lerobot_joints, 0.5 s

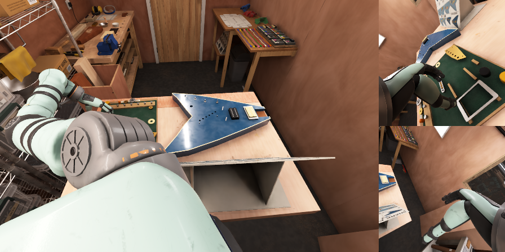R joints 147 41 -86 88 -103 109 -138, 338 38 574, 0 0 -100, 100 0 0, 81, tips 13 -10 103, 18 89 104, 3 90 105. L joints -50 51 60 56 142 -114 -63, -57 701 93, 1 -1 -100, -92 39 -1, 55, tips 13 -6 105, 20 -73 105, 6 -73 105. Torso joints 434. Base. Head 60 49. Camera 29 71 604, 33 57 -75, 87 -50 0
{"right_j1.pos": 146.9, "right_j2.pos": 41.5, "right_j3.pos": -85.8, "right_j4.pos": 88.0, "right_j5.pos": -102.7, "right_j6.pos": 108.7, "right_j7.pos": -137.7, "right_grip.pos": 100, "right_thumb_x.pos": 12.6, "right_thumb_y.pos": -10.3, "right_thumb_z.pos": 103.3, "right_index_x.pos": 17.8, "right_index_y.pos": 89.0, "right_index_z.pos": 104.3, "right_middle_x.pos": 3.4, "right_middle_y.pos": 89.6, "right_middle_z.pos": 105.3, "left_j1.pos": -49.6, "left_j2.pos": 50.8, "left_j3.pos": 60.5, "left_j4.pos": 55.8, "left_j5.pos": 142.5, "left_j6.pos": -114.3, "left_j7.pos": -63.2, "left_grip.pos": 68, "left_thumb_x.pos": 12.9, "left_thumb_y.pos": -5.5, "left_thumb_z.pos": 104.5, "left_index_x.pos": 19.8, "left_index_y.pos": -73.4, "left_index_z.pos": 105.4, "left_middle_x.pos": 5.5, "left_middle_y.pos": -73.2, "left_middle_z.pos": 105.5, "t1.pos": 433.9, "forward.pos": 0.0, "left.pos": 0.0, "turn_left.pos": 0.0, "pan.pos": 60.3, "tilt.pos": 48.7}

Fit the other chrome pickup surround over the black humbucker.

{"right_j1.pos": 147.0, "right_j2.pos": 41.6, "right_j3.pos": -85.8, "right_j4.pos": 87.9, "right_j5.pos": -102.6, "right_j6.pos": 108.8, "right_j7.pos": -137.9, "right_grip.pos": 100, "right_thumb_x.pos": 12.6, "right_thumb_y.pos": -10.3, "right_thumb_z.pos": 103.3, "right_index_x.pos": 17.8, "right_index_y.pos": 89.0, "right_index_z.pos": 104.3, "right_middle_x.pos": 3.4, "right_middle_y.pos": 89.6, "right_middle_z.pos": 105.3, "left_j1.pos": -43.1, "left_j2.pos": 53.1, "left_j3.pos": 63.6, "left_j4.pos": 39.5, "left_j5.pos": 137.3, "left_j6.pos": -120.6, "left_j7.pos": -70.5, "left_grip.pos": 68, "left_thumb_x.pos": 13.0, "left_thumb_y.pos": -5.0, "left_thumb_z.pos": 104.5, "left_index_x.pos": 19.9, "left_index_y.pos": -73.6, "left_index_z.pos": 105.4, "left_middle_x.pos": 5.6, "left_middle_y.pos": -73.5, "left_middle_z.pos": 105.5, "t1.pos": 433.0, "forward.pos": 0.0, "left.pos": 0.0, "turn_left.pos": 0.0, "pan.pos": 60.1, "tilt.pos": 48.6}
